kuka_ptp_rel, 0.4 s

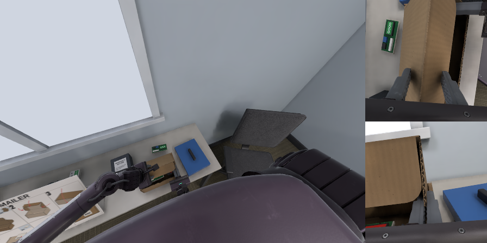R joints -16 -2 -45 52 61 36 34, 366 -76 110, 100 -4 -5, -4 -100 -3, 2. L joints 25 44 -69 111 -36 -49 19, 374 62 174, 32 -26 -91, -94 -1 -33, 48. Torso joints 932. Base. Camera 123 -27 877, 57 -24 -79, -38 -92 0

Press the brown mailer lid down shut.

R: PTP_REL {A1 0.01, A2 0.47, A3 -0.33, A4 0.39, A5 -0.17, A6 -0.25, A7 -0.24}
R: GRIP(14.4)
L: GRIP(46.7)
